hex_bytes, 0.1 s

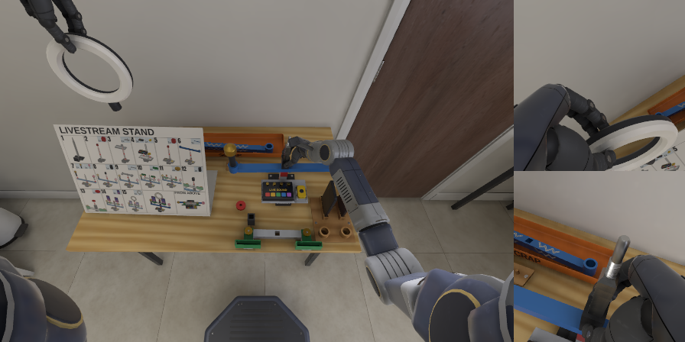R 105 642 491, -42 91 0, 1 0 100, 23, tips 15 26 124, 23 64 126, 7 65 125, -10 43 56, -22 41 51. L -362 226 470, 0 100 0, 1 0 -100, 16, tips 15 -30 125, 23 -60 126, 6 -61 125, -10 -43 56, -22 -42 51. Base. Head 0 55. Camera 803, 0 82 57, 100 0 0

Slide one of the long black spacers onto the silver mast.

8118047CD800800800B6E7FF7EF801801816802805815802800800800800800800800800800800800800FCB800800800800800800800800800800800800800800800800800800800800
